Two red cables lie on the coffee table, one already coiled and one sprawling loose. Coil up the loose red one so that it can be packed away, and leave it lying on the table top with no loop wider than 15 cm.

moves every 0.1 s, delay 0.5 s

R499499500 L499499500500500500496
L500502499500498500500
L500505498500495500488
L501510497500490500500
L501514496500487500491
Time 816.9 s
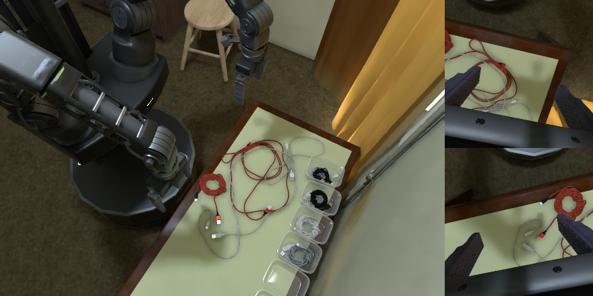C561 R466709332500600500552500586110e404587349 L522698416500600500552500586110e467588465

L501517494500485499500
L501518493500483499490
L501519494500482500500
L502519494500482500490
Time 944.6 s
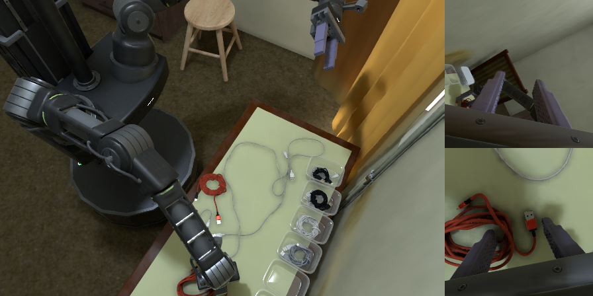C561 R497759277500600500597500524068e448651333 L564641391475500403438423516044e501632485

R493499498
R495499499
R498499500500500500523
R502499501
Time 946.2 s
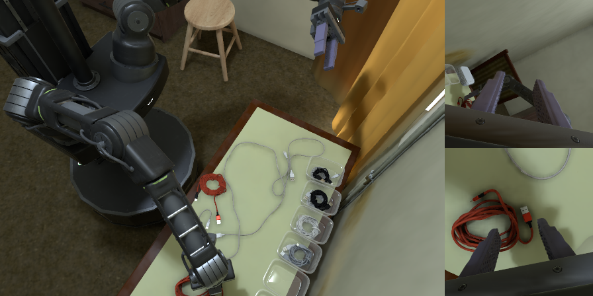C561 R493741277500600500597500524056e446632338 L564641391475500403438423516044e501632485

hold
hold
hold
hold
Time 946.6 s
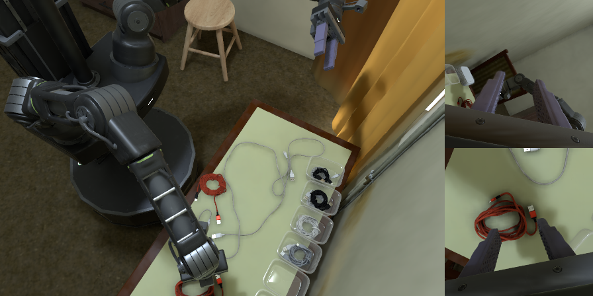C561 R488727280500600500597500524056e443621342 L563641391475500403438423516044e501632485

hold
hold
hold
hold
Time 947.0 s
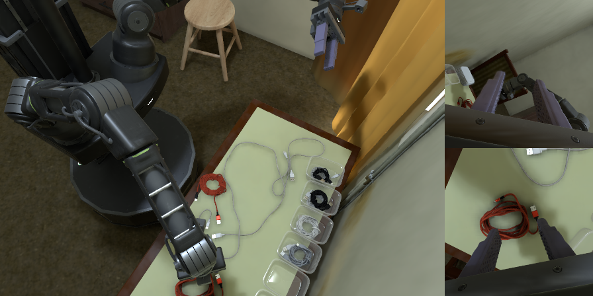C561 R488726280500600500597500524056e443620342 L564641391475500403438423516044e501632485

hold
hold
hold
hold
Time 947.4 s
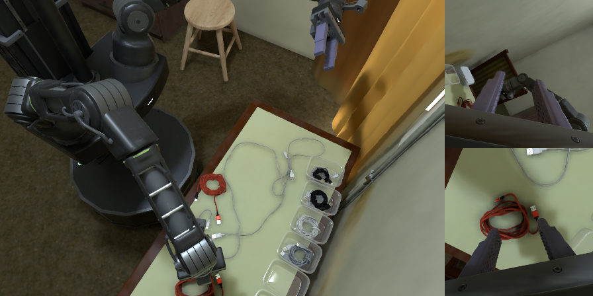C561 R488726280500600500597500524056e443621342 L564641391475500403438423516044e501632485

hold
hold
hold
hold
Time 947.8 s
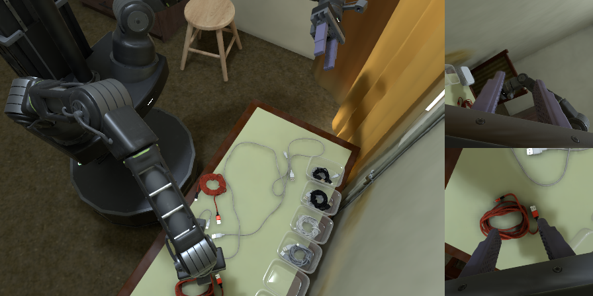C561 R488726280500600500597500524056e443621342 L564641391475500403438423516044e501632485

done
